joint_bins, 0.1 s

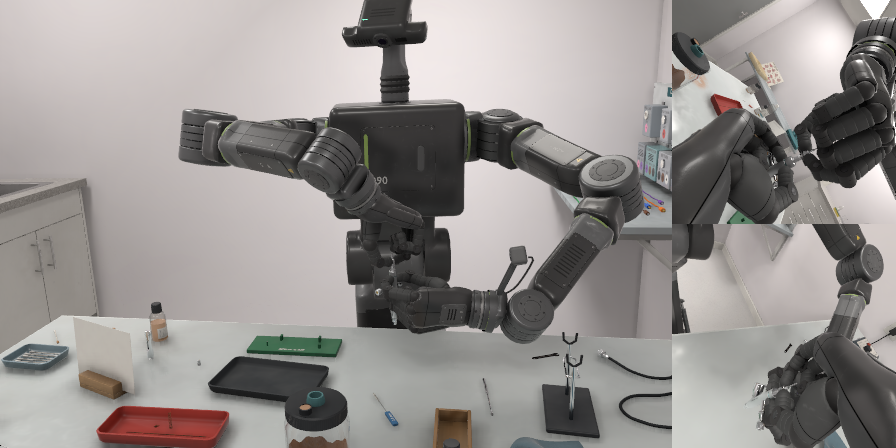R joints 100 25 -101 76 141 -75 -77, 445 -28 195, -6 6 -100, -52 85 8, 0, tips 18 37 106, 20 54 108, 6 44 67, -9 40 60, -21 40 54. L joints 78 27 -114 75 -146 -58 -38, 437 -40 176, -65 -73 21, -75 67 2, 0, tips 18 -36 106, 19 -55 108, 7 -45 62, -11 -43 55, -23 -42 51. Torso joints 370. Base. Camera 1377 -72 502, -97 -5 -24, -4 100 -4

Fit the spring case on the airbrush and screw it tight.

134 136 122 144 122 151 155 0 128 128 128 128 128 128 128 128 128 128 128 128 128 129 127 128 128 128 128 128 128 128 0 128 128 128 128 128 128 128 128 128 128 128 128 128 128 128 128 128 128 128
